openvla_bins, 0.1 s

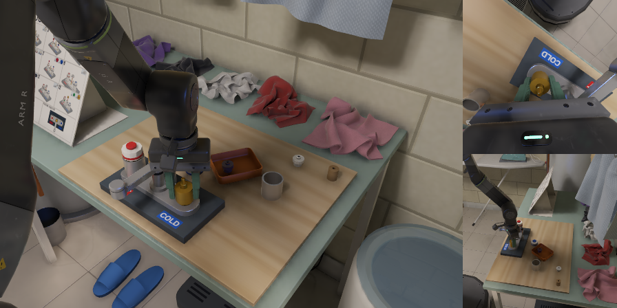R -96 77 787, -1 79 61, -100 0 -1, 37. Base. Camera 619, 1 -79 -61

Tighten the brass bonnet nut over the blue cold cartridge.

128 128 128 128 128 128 120 128 128 128
